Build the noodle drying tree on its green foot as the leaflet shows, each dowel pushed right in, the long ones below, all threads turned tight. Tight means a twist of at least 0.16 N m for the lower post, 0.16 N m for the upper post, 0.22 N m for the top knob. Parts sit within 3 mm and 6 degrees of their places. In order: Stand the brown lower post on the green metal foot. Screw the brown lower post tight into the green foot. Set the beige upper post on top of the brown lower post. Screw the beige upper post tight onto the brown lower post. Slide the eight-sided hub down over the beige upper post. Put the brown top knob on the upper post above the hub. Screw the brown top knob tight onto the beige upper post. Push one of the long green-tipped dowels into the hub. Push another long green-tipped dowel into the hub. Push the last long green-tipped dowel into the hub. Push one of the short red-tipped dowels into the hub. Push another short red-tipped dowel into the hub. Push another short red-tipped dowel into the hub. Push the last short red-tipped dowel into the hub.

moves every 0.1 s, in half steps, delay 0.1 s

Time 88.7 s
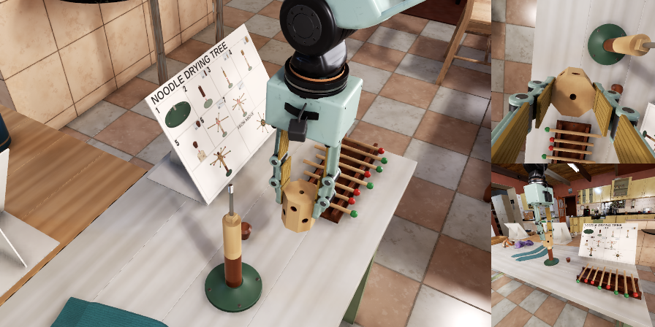C542 R527648397500600500409500542057e603502331

R434400489500446500500
R423410487500446500500
R417426486500448500500
R414442485498450500500
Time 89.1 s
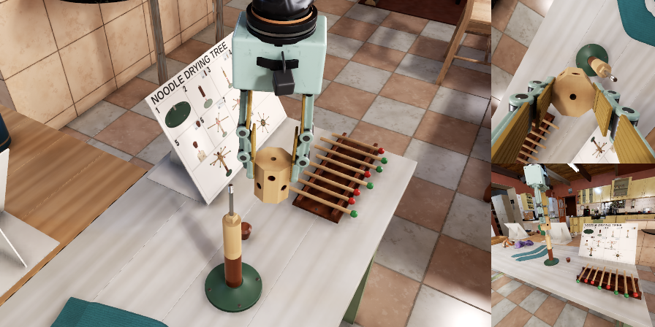C542 R512629395500600500400500503057e599502327

R427462486498460500500
R444480490500470502500
R466496494500484502500
R483504498500492502500
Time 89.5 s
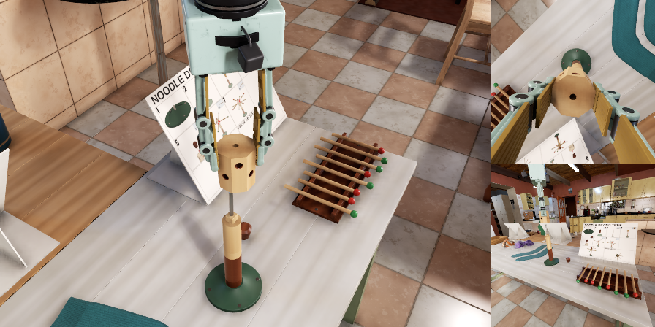C542 R500623393501600500402501481057e593507326

hold
hold
hold
hold
